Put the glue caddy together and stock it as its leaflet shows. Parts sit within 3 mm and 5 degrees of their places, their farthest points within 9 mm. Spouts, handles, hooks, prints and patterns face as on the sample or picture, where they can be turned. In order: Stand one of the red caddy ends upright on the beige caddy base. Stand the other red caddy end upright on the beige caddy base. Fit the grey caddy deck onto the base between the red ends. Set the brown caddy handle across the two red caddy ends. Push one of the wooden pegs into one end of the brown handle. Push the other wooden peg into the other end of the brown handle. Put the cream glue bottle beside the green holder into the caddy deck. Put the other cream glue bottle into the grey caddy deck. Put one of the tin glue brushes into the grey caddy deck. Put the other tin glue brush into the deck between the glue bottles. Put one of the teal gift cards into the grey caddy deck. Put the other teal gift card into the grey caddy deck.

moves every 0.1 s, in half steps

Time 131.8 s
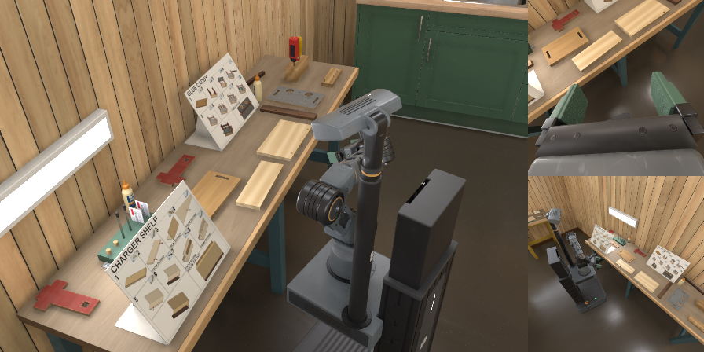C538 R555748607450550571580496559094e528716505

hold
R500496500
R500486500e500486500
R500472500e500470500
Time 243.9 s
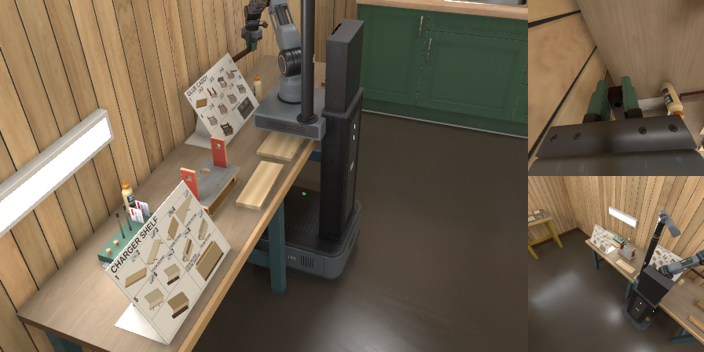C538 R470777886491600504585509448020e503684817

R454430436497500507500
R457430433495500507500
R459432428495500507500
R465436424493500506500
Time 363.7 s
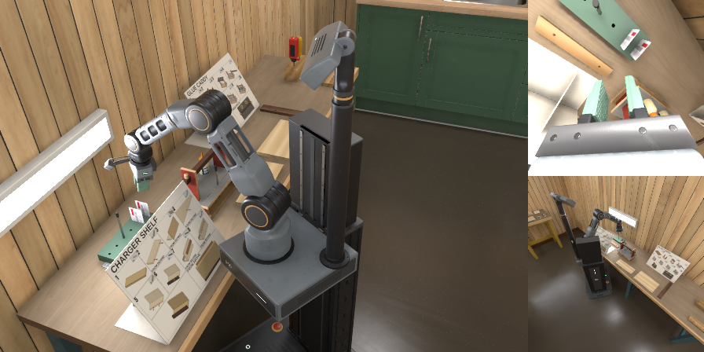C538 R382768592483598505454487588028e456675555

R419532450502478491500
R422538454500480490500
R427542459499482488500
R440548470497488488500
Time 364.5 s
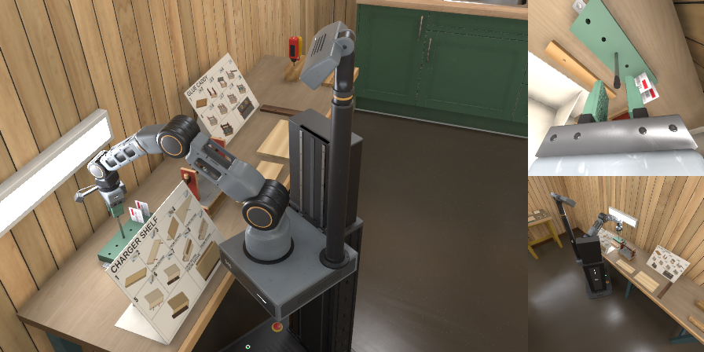C538 R362785581499600501440498580028e433694555

hold
hold
hold
R502514500502500500500
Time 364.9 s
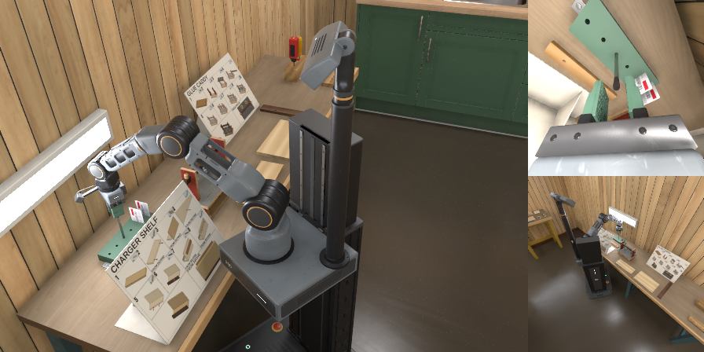C538 R362785581499600501440499580028e433695556

R500532500
R500542500502500498500
R500542502
R502534502
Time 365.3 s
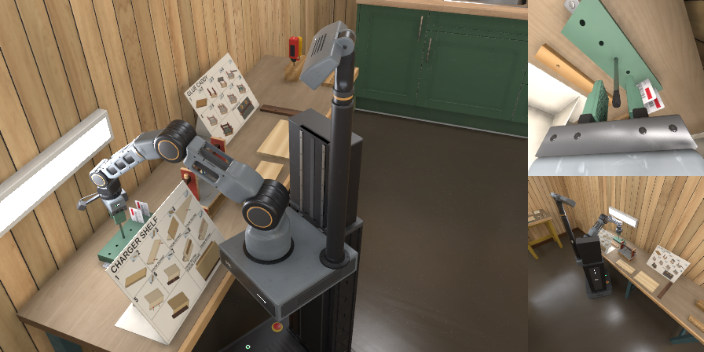C538 R362794581500600502440499580028e430699556

R502526502
hold
R500504500
hold
R500500500500498500472
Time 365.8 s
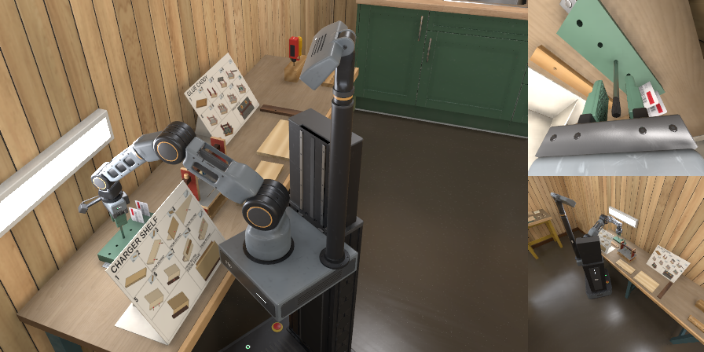C538 R362796581500600502440499580028e430700557

hold
hold
hold
hold
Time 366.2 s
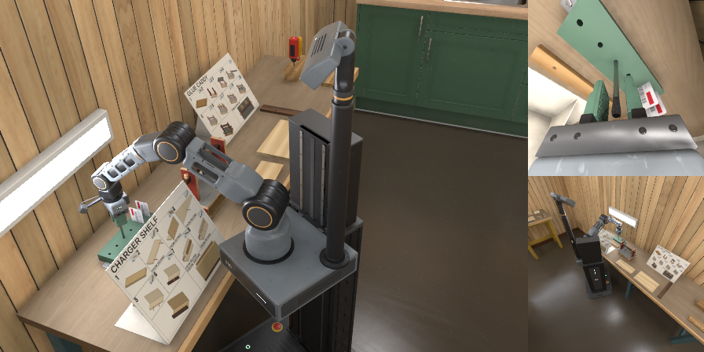C538 R362796581500600502440499580021e430700557

hold
hold
hold
hold
hold
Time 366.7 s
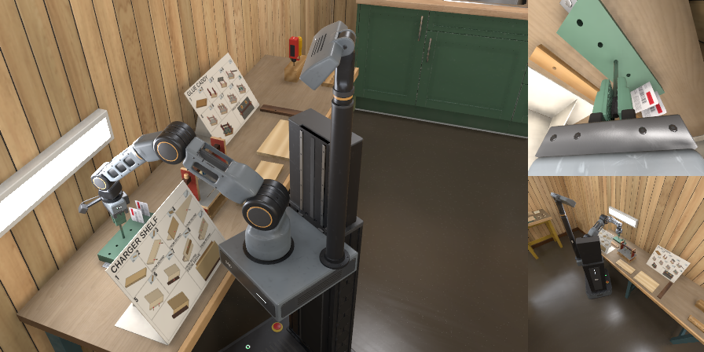C538 R362796581500600502440499580009e430700557

R500484500
R500468500
R500460500
R500460500
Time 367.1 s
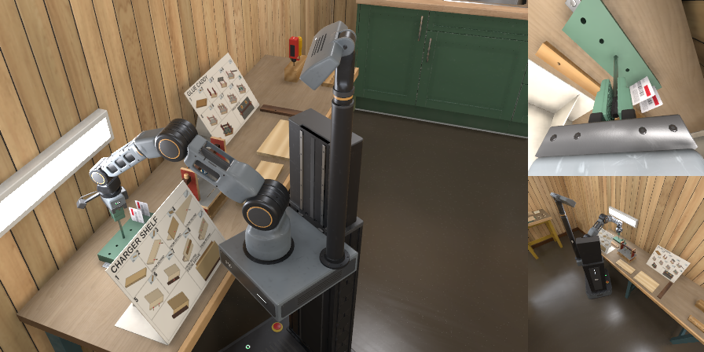C538 R362790581500600502440499580009e431698556

R502456500502500502500
R507450503505500503500
R523440513506504507500
R541432528506510509500
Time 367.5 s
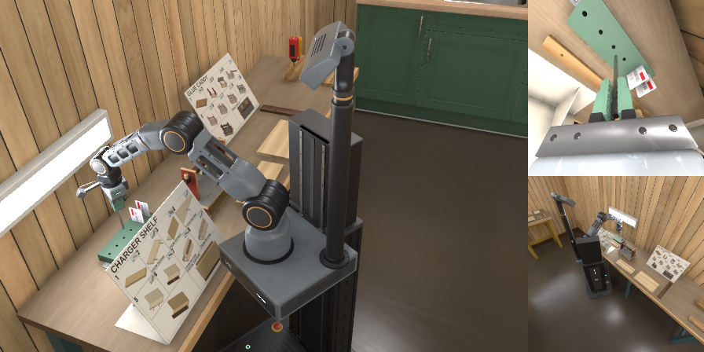C538 R365779583496600505442494581009e436691555

R553430544504518509500
R557438555503524505500
R558450569501528504500
R560460577501530504500
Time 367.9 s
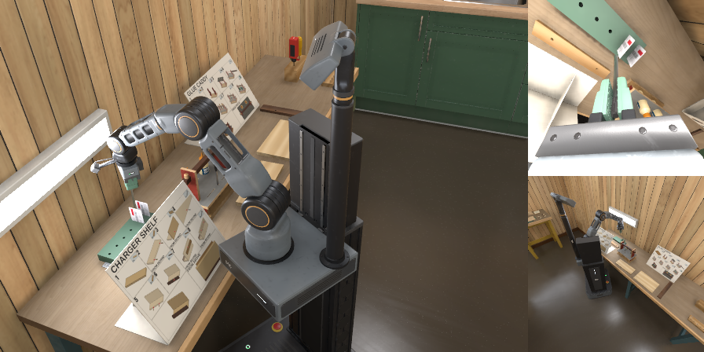C538 R377766596492599508457490590009e448681556

R559472583503530503500
R558480586505530503500
R556486588505532503500
R559490589505532503500
